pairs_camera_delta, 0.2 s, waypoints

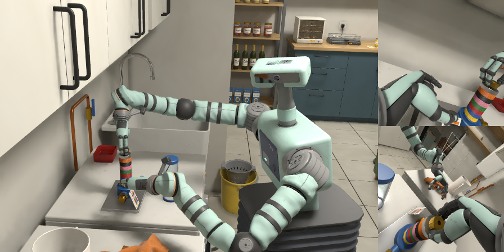R -239 91 1520, -2 93 36, 2 36 -93, 25, tips 12 17 105, 20 55 106, 6 55 105. L -195 188 1412, -30 6 95, 95 -9 30, 41, tips 13 -3 104, 12 -76 105, 5 -37 62. Base. Camera 832, 2 -93 -36

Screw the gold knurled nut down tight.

R: position x=+0 y=-1 z=+1 rotation rx=-0.8 ry=+25.1 rz=+10.0 grip=-4 thumb thumb_x=+0 thumb_y=+1 thumb_z=+0 index index_x=+0 index_y=-1 index_z=+0 middle middle_x=+0 middle_y=-4 middle_z=+0 | L: position x=+0 y=-1 z=+1 rotation rx=-0.1 ry=+0.0 rz=+0.0 grip=-1 thumb thumb_x=+0 thumb_y=+0 thumb_z=+0 index index_x=+0 index_y=+0 index_z=+0 middle middle_x=+0 middle_y=+1 middle_z=+0 | base forward=+0 left=+0 turn_left=+0.0
